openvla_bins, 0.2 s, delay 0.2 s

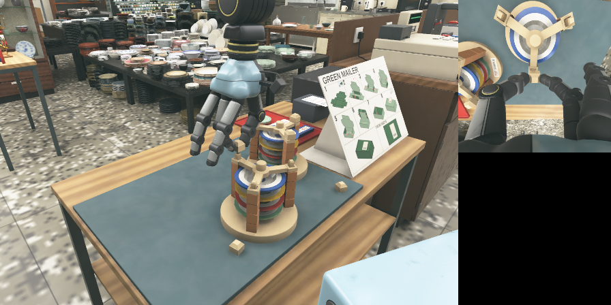R 19 -28 682, -4 90 44, -72 28 -64, 17, tips 0 -22 175, 30 101 174, 0 19 178, -30 95 176. Camera 480, 0 -88 -47

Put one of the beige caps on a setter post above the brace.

129 134 131 128 128 128 5 128 124 129 128 127 128 128 134 130 128 128 128
